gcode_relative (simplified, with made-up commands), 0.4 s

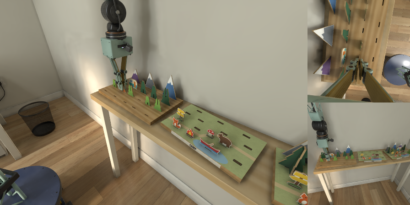R 523 460 812, 0 0 -100, -51 -86 0, 2. Camera 844 -232 1184, -18 82 -54, 98 21 0

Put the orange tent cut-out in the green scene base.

G91 G1 X4.9 Y-2.4 Z44.8 A0.0 B0.0 C0.0 S0.0
